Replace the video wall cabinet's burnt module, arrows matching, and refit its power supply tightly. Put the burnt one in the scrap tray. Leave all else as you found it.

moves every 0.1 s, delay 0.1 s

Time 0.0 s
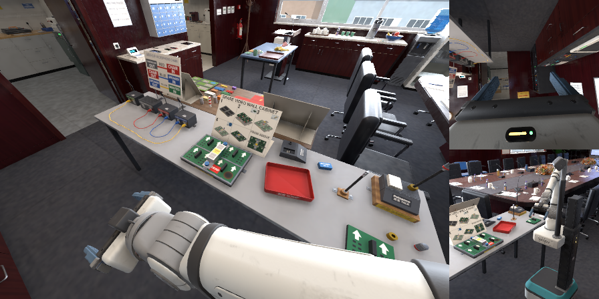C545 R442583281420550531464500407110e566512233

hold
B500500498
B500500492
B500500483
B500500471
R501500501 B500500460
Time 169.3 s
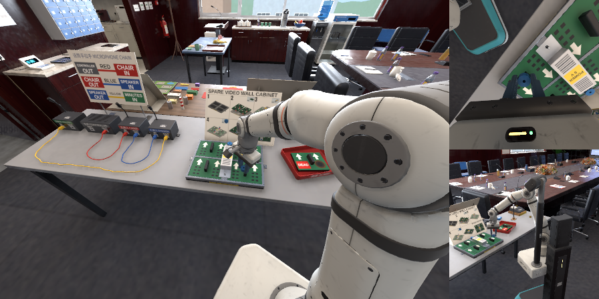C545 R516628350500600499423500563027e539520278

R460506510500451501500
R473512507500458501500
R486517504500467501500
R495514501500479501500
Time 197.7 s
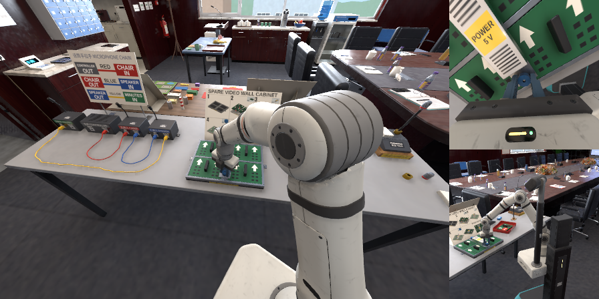C545 R501643354499600499576500435026e530526288

R499499501500531501500
R499499501500531501500
R499499501500529500500
R499499501500518500500
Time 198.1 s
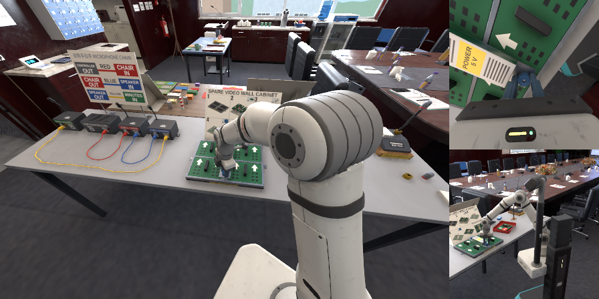C545 R501643354499600499533499406026e530526288

hold
hold
R499499501501515500500
R499499501501531500500
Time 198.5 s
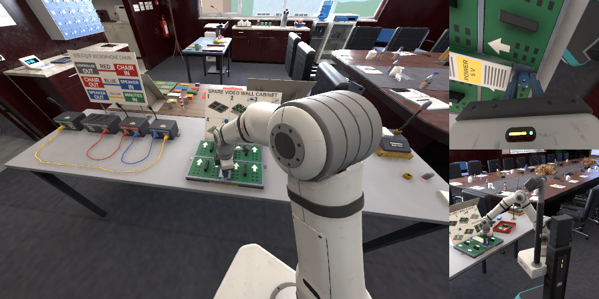C545 R501643354499600499523499403025e530526288

R498499501500536501500
R498499501500534501500
R499499501501522500500
R499499501501509500500
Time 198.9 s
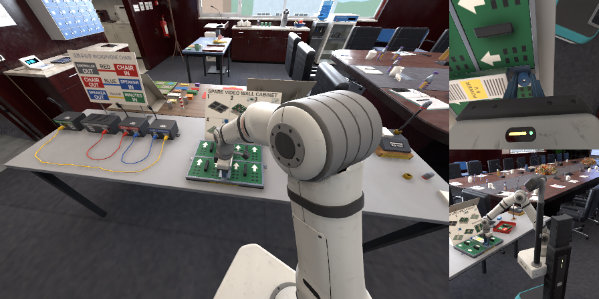C545 R501643354499600499473498404025e530526288

hold
hold
R499499501500502500510
R499499501500502500507
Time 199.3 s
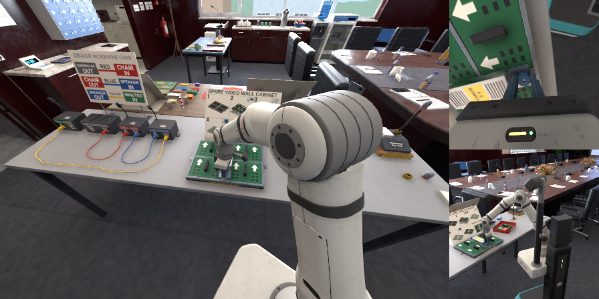C545 R501643354500600499469499405025e530526288

hold
R500500500
hold
hold
hold
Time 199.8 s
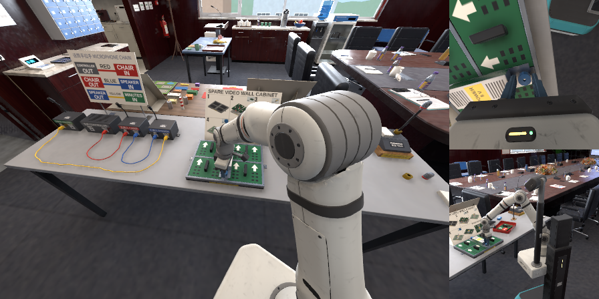C545 R501642354499600499468499405032e530526288

hold
R500490500
R500479500501498501500
R500471501504493502500
R499468502508486502500
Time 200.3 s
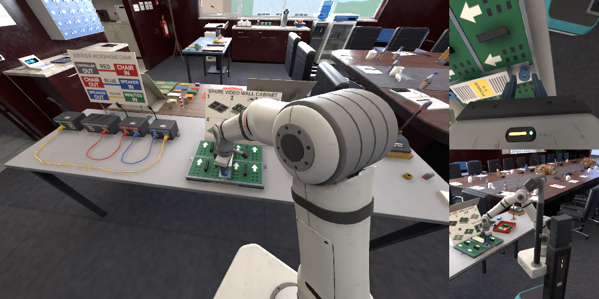C545 R501635354498600501472501404032e532523283

R499468501512479502500
R500469499516473503540
R502472495518471502540
R504475490519472500540
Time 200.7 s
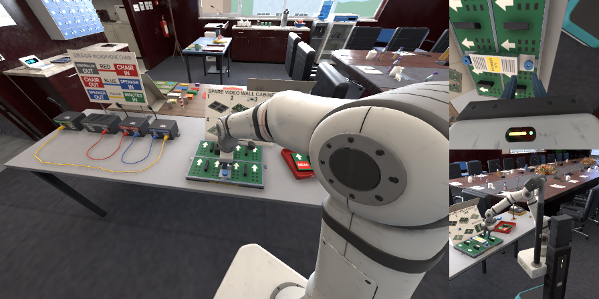C545 R501623354491598519503519402032e537518273

R506478485519472497540
R508479482519473496540
R507481483518476496540
R506484486516481496540
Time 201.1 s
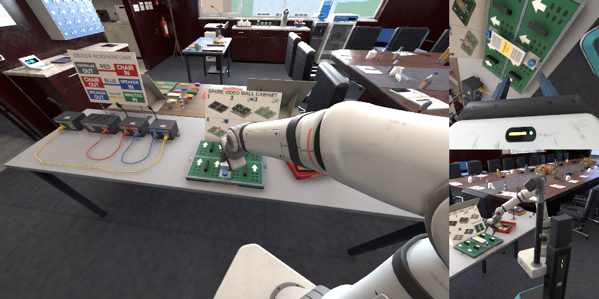C545 R504614348482589541542545421065e545512254

R504490491511488496540
R502495495506493497500
R500498498
hold
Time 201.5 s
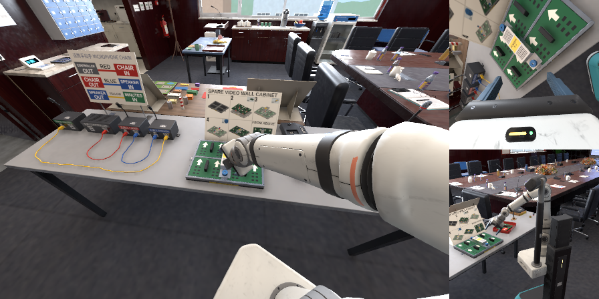C545 R506610344478584550556553437106e550511243

hold
hold
hold
hold
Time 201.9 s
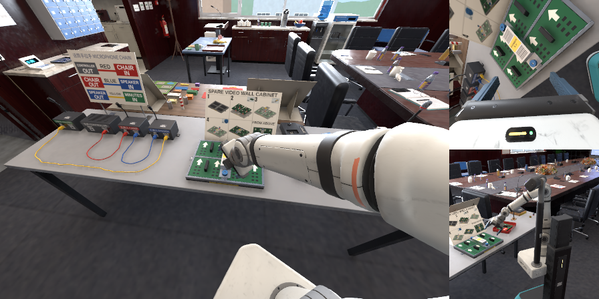C545 R505610344478584550556553436110e550511243

hold
hold
hold
hold
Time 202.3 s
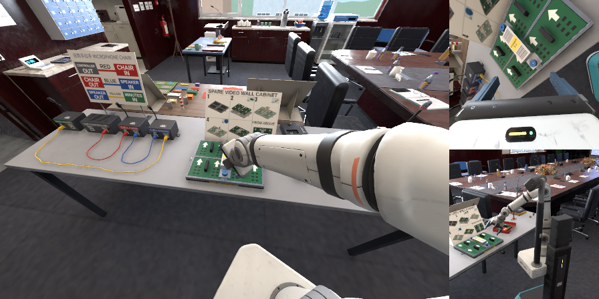C545 R505610344479584550556553436110e550511243

done
